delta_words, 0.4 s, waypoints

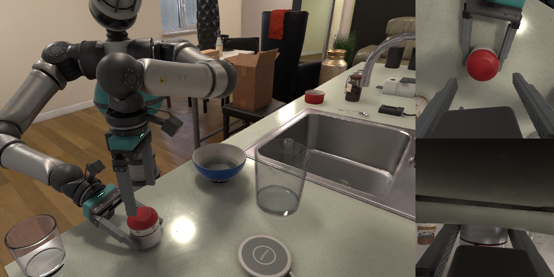R -144 418 409, 84 33 -42, 45 0 89, 62. L -141 320 412, -1 100 1, 19 -1 98, 80. Camera 437, -2 45 89, 100 4 0

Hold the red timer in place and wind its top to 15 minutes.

R close 10 L left 2 down 9 near 1
